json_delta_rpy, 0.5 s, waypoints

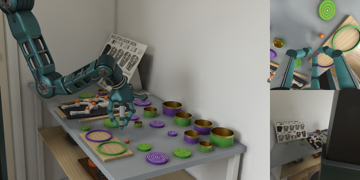R 499 -84 62, 0 0 -100, -76 -65 0, 20, tips 0 -18 153, 16 9 153, -16 9 153. Base. Camera 658 -1321 593, -9 95 -30, 99 10 4

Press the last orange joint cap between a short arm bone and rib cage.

{"arm": {"position": {"x": 29.1, "y": -34.2, "z": -21.0}, "rotation": {"roll": -0.4, "pitch": -0.3, "yaw": -5.9}, "grip": 0.13, "thumb": {"thumb_x": 0.0, "thumb_y": -0.2, "thumb_z": 0.1}, "index": {"index_x": -0.3, "index_y": 0.3, "index_z": 0.0}, "middle": {"middle_x": 0.3, "middle_y": 0.3, "middle_z": 0.0}}}
